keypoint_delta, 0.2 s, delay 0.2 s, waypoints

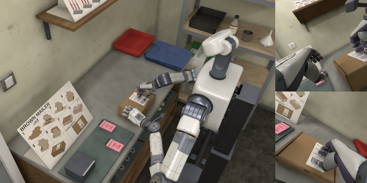R 93 1240 1232, -15 98 -10, -85 -8 52, 25, tips 15 26 125, 21 66 126, 4 66 125, -12 67 122, -27 69 109. L 22 1197 1044, -37 73 57, 62 65 -44, 52, tips 15 -13 124, 21 -81 125, 4 -81 125, -12 -81 122, -28 -84 110. Base. Camera 1346, 4 69 72, 100 -5 0

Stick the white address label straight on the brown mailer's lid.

R509457521505501496493499504t500495500i500504500m500505500r500504500l500504500 L472490482526513492502502508t500507500i500493500m500493500r500493500l501495499 B500499500
